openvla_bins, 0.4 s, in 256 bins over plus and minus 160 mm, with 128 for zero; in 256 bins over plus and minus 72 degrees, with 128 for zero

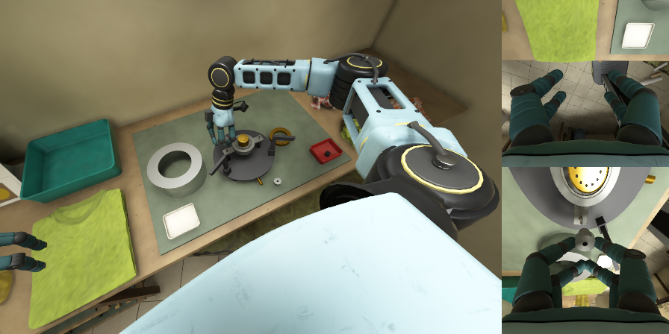R -104 -89 620, -17 67 72, 57 66 -48, 20, tips 19 -19 130, 19 18 130, -19 5 126, -19 -5 127. L -408 170 307, 2 50 87, 89 -41 22, 62, tips 19 39 131, 19 -39 131, -19 -39 131, -19 39 131. Base. Head -34 59. Camera 664, 0 -51 -86

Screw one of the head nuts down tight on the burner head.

128 130 133 128 128 128 12 128 128 128 128 128 128 128 128 128 128 128 128 128 128 128 128 128 128 142 128 128 128 128 128 128 128 128 128 128 128 128 128 128 128 128 128
